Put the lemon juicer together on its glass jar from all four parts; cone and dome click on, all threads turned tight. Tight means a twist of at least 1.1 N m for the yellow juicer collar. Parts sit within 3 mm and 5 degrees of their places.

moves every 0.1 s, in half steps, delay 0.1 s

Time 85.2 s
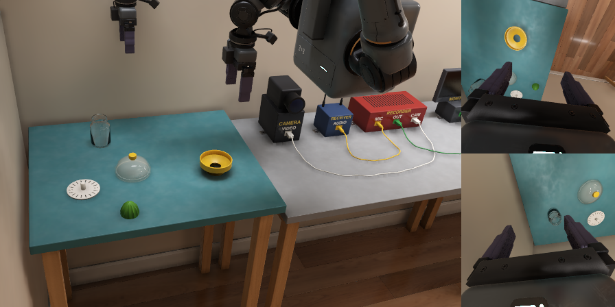C534 R430650617500600500533500406094e498564588 L518644540500600500533500406094e564531494

hold
E507494
E526477
E553453
E583426
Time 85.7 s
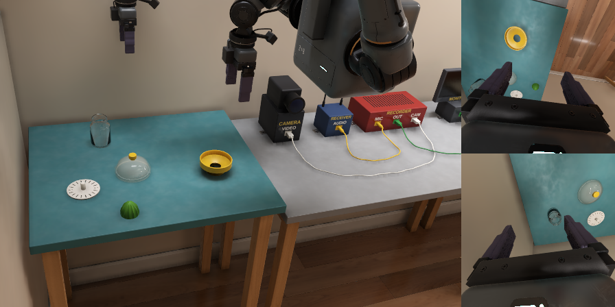C534 R430650617500600500533500406094e498564588 L518644540500600500533500406094e564531494

E610401
E633380
E650365
E659357
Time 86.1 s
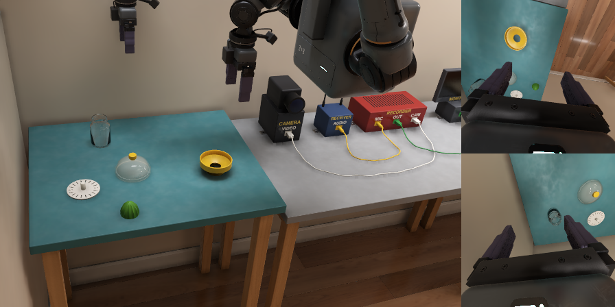C534 R430650617500600500533500406094e498564588 L518644540500600500533500406094e564531494

E661355
E655361
E641373
E621392
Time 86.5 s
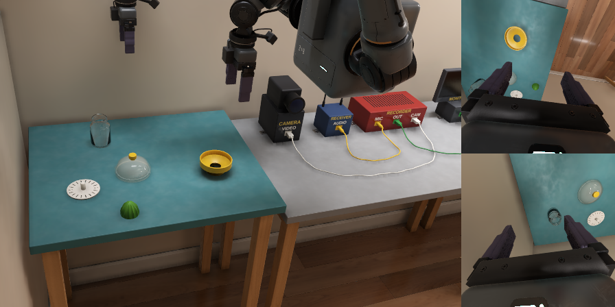C534 R430650617500600500533500406094e498564588 L518644540500600500533500406094e564531494

E594416
E563444
hold
hold
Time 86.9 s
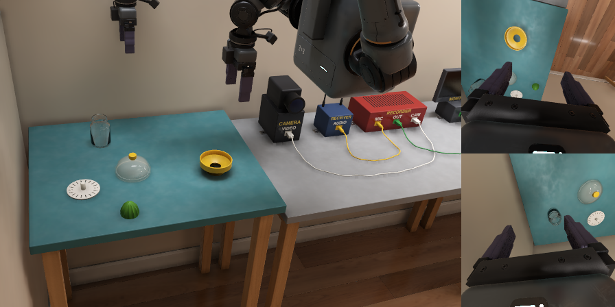C534 R430650617500600500533500406094e498564588 L518644540500600500533500406094e564531494

hold
hold
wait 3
B500502501
B501510506
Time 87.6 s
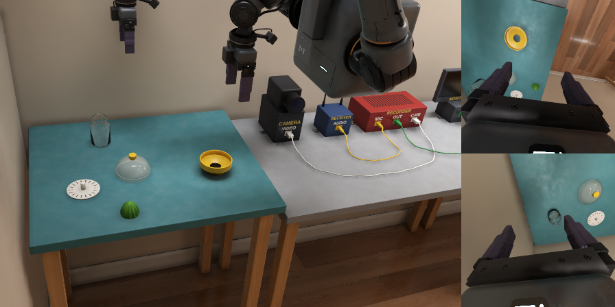C534 R430650617500600500533500406094e498564587 L518644540500600500533500406094e564531493

B503522513
B504534520
B504544526
B505552531
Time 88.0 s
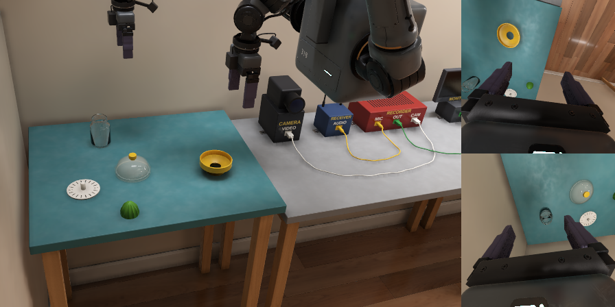C534 R431650598500600500538500407094e500564569 L522644526500600500538500407094e572531479

B506557535
B506561537
B505563538
B505562537
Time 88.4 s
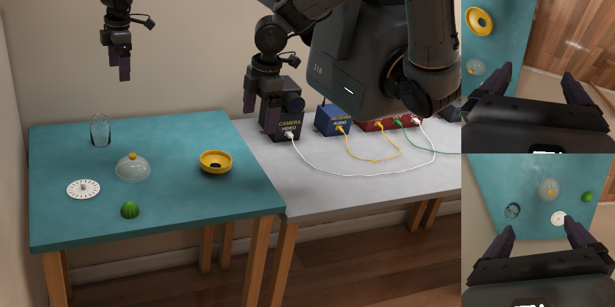C534 R436650555500600500547500412094e509564532 L534644493500600500547500412094e590531451

B505558535
B505553532
B505545527
B504535521
